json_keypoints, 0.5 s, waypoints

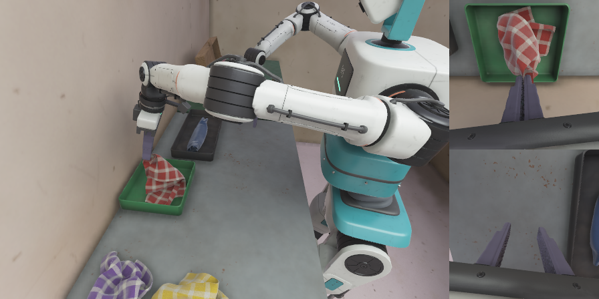R 407 -220 113, 0 0 -100, 100 -1 0, 50. L 642 155 154, 22 4 -98, -31 95 -3, 2. Base. Camera 260 681 624, 21 -78 -58, -96 -28 4
{"right": {"points": [407.4, -219.7, 232.8, 372.3, -219.2, 112.8, 442.0, -219.8, 112.7]}, "left": {"points": [615.4, 150.8, 271.0, 638.2, 165.9, 153.6, 645.2, 144.5, 154.4]}, "base": [0.0, 0.0, 0.000]}

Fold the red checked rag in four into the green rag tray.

{"right": {"points": [407.3, -219.8, 232.5, 372.3, -219.4, 112.6, 442.0, -220.0, 112.5]}, "left": {"points": [580.5, 123.5, 372.0, 606.2, 140.8, 255.5, 613.9, 117.5, 256.3]}, "base": [0.2, 0.1, -0.001]}
